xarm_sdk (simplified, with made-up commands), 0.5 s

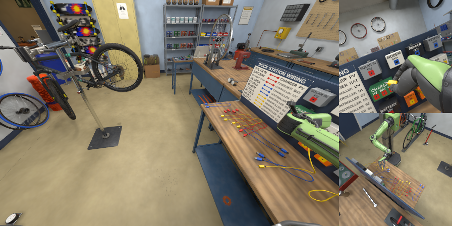R 447 -738 308, 63 -64 -45, -56 -77 31, 2, tips 16 35 123, 16 59 124, 7 45 62, -10 44 55. Base. Head -8 39. Camera 135 -13 666, 76 -11 -63, -15 -99 0
arm.set_servo_cartesian([446.8, -737.7, 307.6, 145.6, -57.2, -6.2])
arm.set_gripper_position(14)
arm.move_thumb(15.8, 35.4, 123.4)
arm.move_index(15.8, 58.5, 124.5)
arm.move_middle(6.7, 45.4, 61.7)
arm.move_ring(-10.0, 43.5, 54.7)
base.move(0.0, 0.0, 0.0)
head.move(-8.5, 39.4)

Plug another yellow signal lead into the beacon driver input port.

arm.set_servo_cartesian([447.0, -736.4, 256.7, 145.4, -57.1, -6.3])
arm.set_gripper_position(0)
arm.move_thumb(17.8, 53.5, 116.5)
arm.move_index(19.1, 40.4, 116.7)
arm.move_middle(6.6, 45.5, 61.1)
arm.move_ring(-10.0, 43.5, 54.6)
base.move(0.1, 0.0, 0.0)
